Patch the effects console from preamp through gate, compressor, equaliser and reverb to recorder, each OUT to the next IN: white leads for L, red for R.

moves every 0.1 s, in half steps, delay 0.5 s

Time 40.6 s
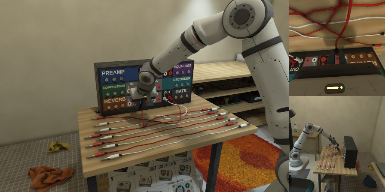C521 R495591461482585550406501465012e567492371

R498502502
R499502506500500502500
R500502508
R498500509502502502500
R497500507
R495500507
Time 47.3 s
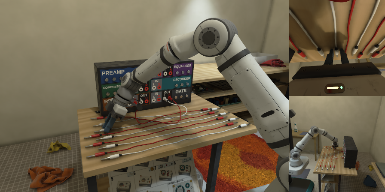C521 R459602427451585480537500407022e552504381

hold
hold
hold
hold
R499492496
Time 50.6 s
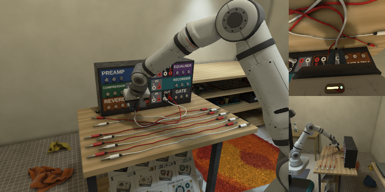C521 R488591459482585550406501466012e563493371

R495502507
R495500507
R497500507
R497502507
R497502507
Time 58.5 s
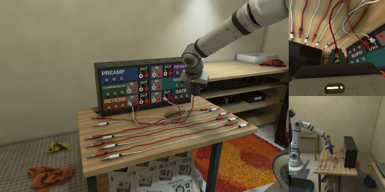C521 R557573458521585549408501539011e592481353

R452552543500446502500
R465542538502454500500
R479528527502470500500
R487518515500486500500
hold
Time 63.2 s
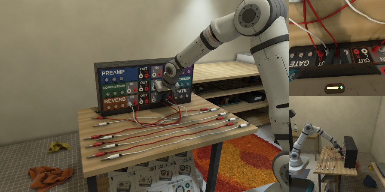C521 R525588481482585550406500465021e579490376

R599496476500560500500
R601502476500560500500
R602508478500560500500
R602512480500560500500
R602516480500560500500
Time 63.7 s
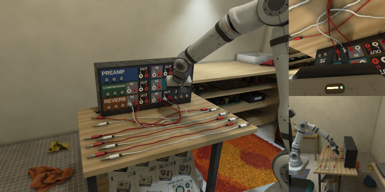C521 R544581473501585553400499502021e587484364

R600518480500560500500
R598522481498560500500
R596528481498560500500
R586532481500560498500
R574534482500560498500
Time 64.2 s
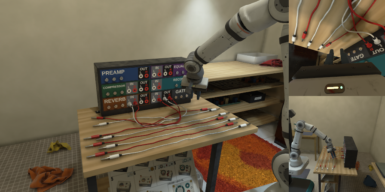C521 R570582468527585546415499552021e590483362

R556534484500558500500
R540532487500554500500
R522524489500540500500
R511516494500526500500
R505508495500514500500
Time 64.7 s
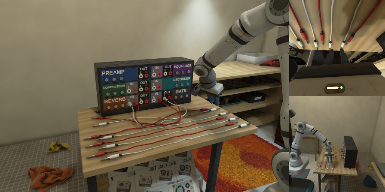C521 R593589463547585525453499588021e591485369

hold
hold
hold
hold
hold
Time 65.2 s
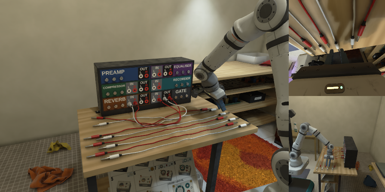C521 R598595462552585509483500599021e590488378

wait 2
R507506503500490500500
R511512506500480500500
R511518504500474500500
R506518501500476500500
R502522500500484500500
R502522498
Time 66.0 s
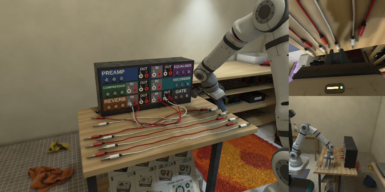C521 R599595462552585510481500598021e590488378

R501520496
R502512498502500500479
R500506498
R500504498
hold
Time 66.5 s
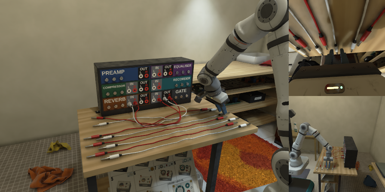C521 R600600463550585518466500594021e591488378

hold
hold
hold
R502488498
R500470498500498500500
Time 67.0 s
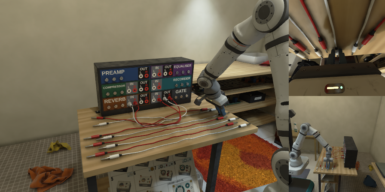C521 R600602463550585519466500594012e591488378

R493436497500484500500
R481412496500468500500
R453398492500454500500
R423402486500446500500
R395422480500442498500
R378448475500440500500
R366472476500440500500
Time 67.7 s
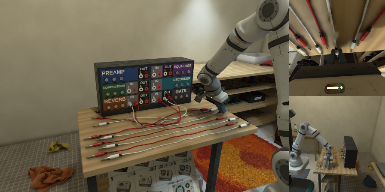C521 R599593463548585522459500591012e593485370

R362488477500440500500
R360504486500440500500
R360518496500440502500
R363534511500440502500
R372546524500440502500
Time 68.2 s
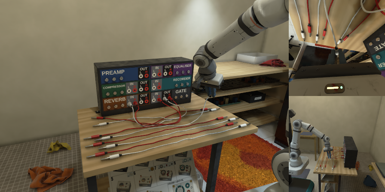C521 R576574459533585542421500561012e595481352

R388556539500440500500
R405560545500442500500
R428556544500446502500
R449548540500454502500
R469532527500470502500
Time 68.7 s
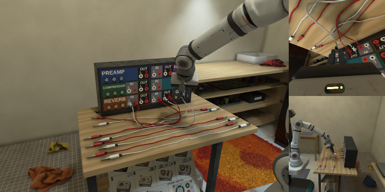C521 R541577459508585553401501514012e587483357

R483522516500486500500
R493512506
R498506500500498500500
hold
hold
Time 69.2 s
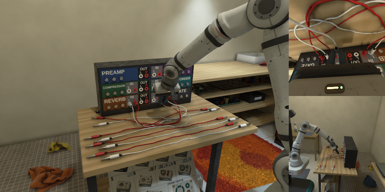C521 R521589469483585550405500468012e579488370

hold
hold
hold
R499502496
R499502494
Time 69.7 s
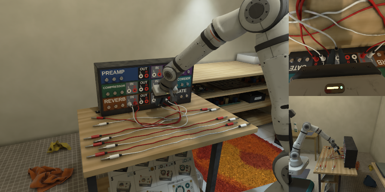C521 R520591471481585549407500464012e578488372

hold
hold
R501502496
hold
R500502498
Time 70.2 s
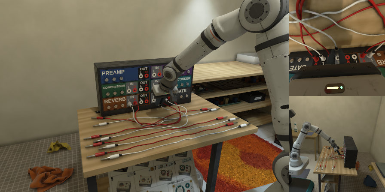C521 R520591471481585549407500464012e578488372

R497500503502502500500
R495500507
R496500509
R496502509502500500500
R495502507
R495502507
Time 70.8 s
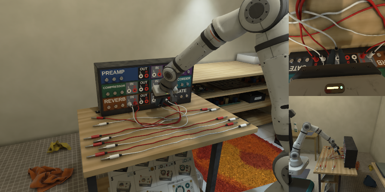C521 R520591471481585550406500465012e578489372

R497500507
R498500509
R497500505
hold
hold
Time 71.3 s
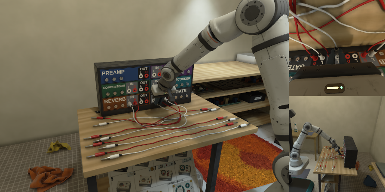C521 R518591474482584550406501465012e576490374

hold
R495502507
R494500518
R491500524
R488500531502500502500
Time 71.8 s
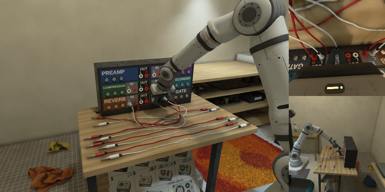C521 R518591476481584550406501465012e576490375

R488500531
R485500536
R488500531
hold
hold
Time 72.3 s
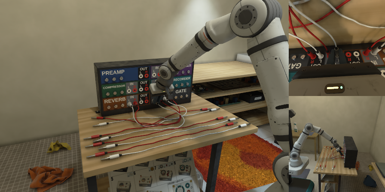C521 R517591479482585549406501465012e574492378

R492500518
R493500522
hold
R491500523
hold
hold
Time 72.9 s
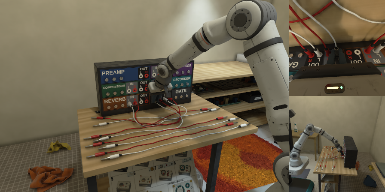C521 R516591482482586548406500465012e573493380

R496500509
R500500498507500505510
R501500496
hold
hold
R501498496
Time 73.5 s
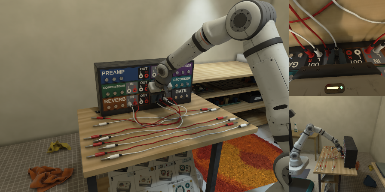C521 R516591482483586548406501465012e573493380

R501490487502500500500
R501480475502498500500
R489464449502492500500
R474458426500484500496
R448460405500468500500
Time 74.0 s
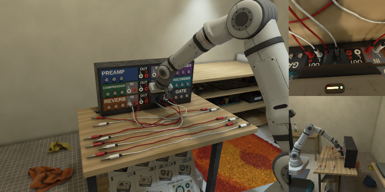C521 R516591482481584550406500465022e574492379

R431472392500452498500
R416486389500444498500
R410494389500442498500
R407502391500440500500
R405508392500438500500
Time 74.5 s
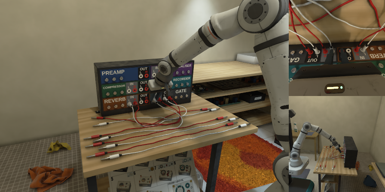C521 R511583468475584548411500454019e578487369

R405514394498440500500
R405518394498440498500
R405522394500440500500
R407526393500438500500
R415534400500440500500
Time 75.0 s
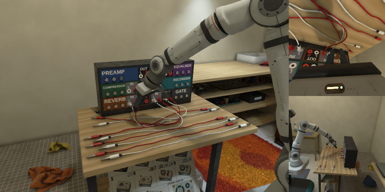C521 R489581441456584531445501417018e577485362

R425536410500440500500
R441540427500440500500
R457538444498444498500
R476532464498456498500
R489522478500470500500
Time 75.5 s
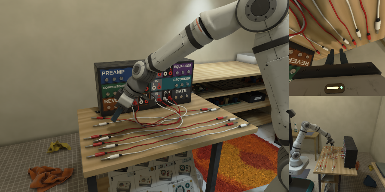C521 R466587416447585504494501400018e567489362

R497512488
R499506494500494500500
hold
hold
hold
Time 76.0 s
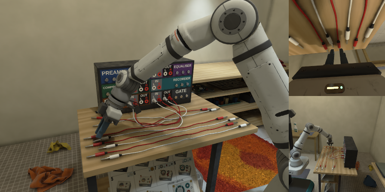C521 R457595403451585482535500406018e556495367

R502512491500504500500
R503522487500506502500
R502524489
R501516496
R500516498
R502518498
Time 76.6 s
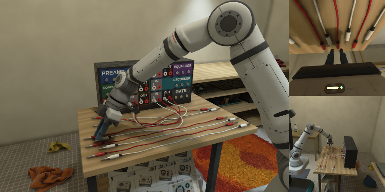C521 R457595403451585481537500407018e555496367

R499516496
R500512498500500500482
R500508498
hold
hold
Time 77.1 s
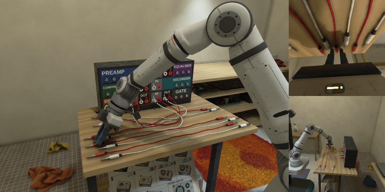C521 R457600402450585482535501406018e554496367

R500504498
hold
hold
hold
hold
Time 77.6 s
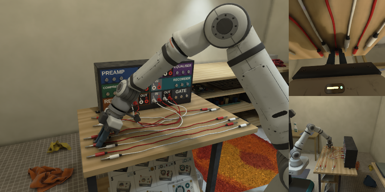C521 R457602402450585481535500406011e553497368

R502490498
R502472498500504500500
R507436503500516500500
R515410511500530500500
R539396528500546500500
R564402548500556500500
R590424564500560500500
R604448573500560500500
R610472580500560498500
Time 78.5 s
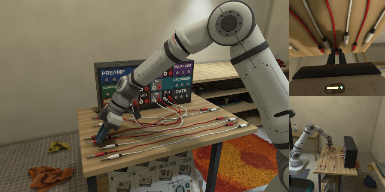C521 R458594403449585485528500404011e560492364

R611488586500560498500
R608504591500560498500
R601518599500562500500
R588532604500562500500
R577546608500562500500
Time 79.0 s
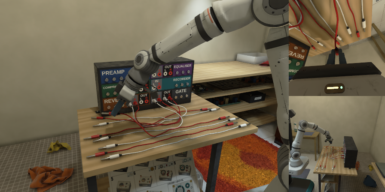C521 R477574418447584511480500402011e580483355

R558554606500560498500
R542558599502560498500
R524556583502556498500
R514548563502548500500
R507534540500530500500
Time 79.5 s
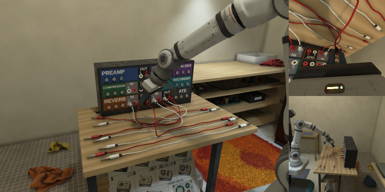C521 R502577442459584535434499425011e585483357

R503522522500514500500
R502512510500506500500
hold
hold
hold
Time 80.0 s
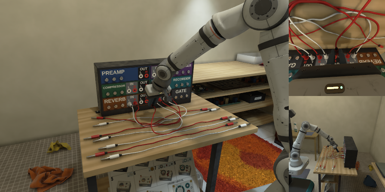C521 R510589464480585549407500463011e575488370

hold
R500502498
R498500500
R495500505
R495500507
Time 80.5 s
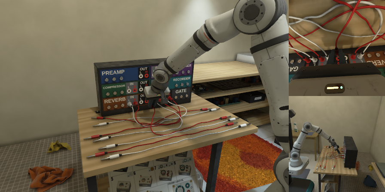C521 R511591467482585550406500466011e574489371

R496502509
R495502507
R495502507
R495500507
R498500509
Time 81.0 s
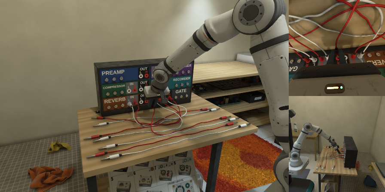C521 R510591468482585550406500466011e573490372

R497500507
R497502507502500500500
hold
hold
R501500496
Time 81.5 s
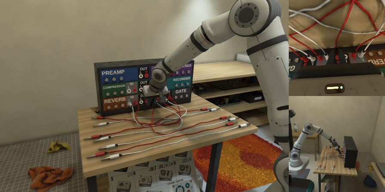C521 R509591471482585550406500466011e572491374

hold
R500500500
R496500511
R492500520
R491500526
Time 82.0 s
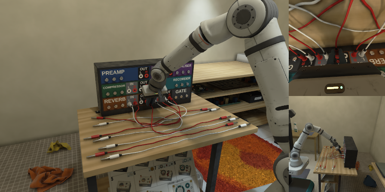C521 R508591472482585550406500466011e572491375

R491500526
R489500533
R489500533
hold
hold
R497500507
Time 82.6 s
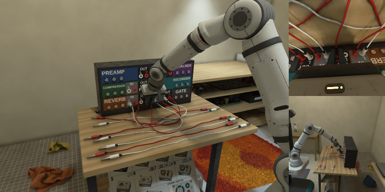C521 R507591475482585549406500466011e570493378

R502500498507500503510
R501500496
hold
R501500494
R501498494
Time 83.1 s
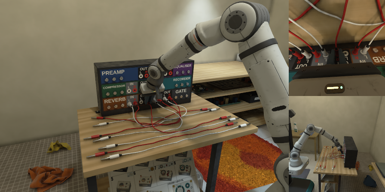C521 R506591478483586548406500466011e569494379

R501490487
R501482477
R498468455500494500500
R487458433500484500500
R472458410500468500500
